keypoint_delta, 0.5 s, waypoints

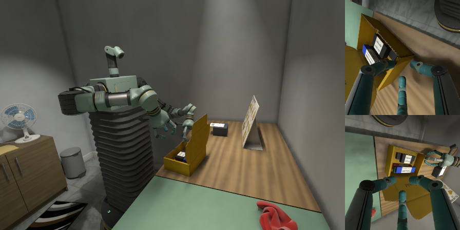R -49 306 739, 27 86 43, 67 -49 56, 34, tips 0 -25 146, 21 13 146, -22 13 146. L 67 489 1021, -19 77 -61, -56 42 71, 39, tips 0 27 146, 24 -14 146, -24 -14 146. Base. Camera 561, -2 28 96, 100 7 0

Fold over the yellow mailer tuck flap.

R538491478512473557545473493t500500501i500500500m500500500 L500508500497502503502498497t500500500i500500500m500500500 B500500500
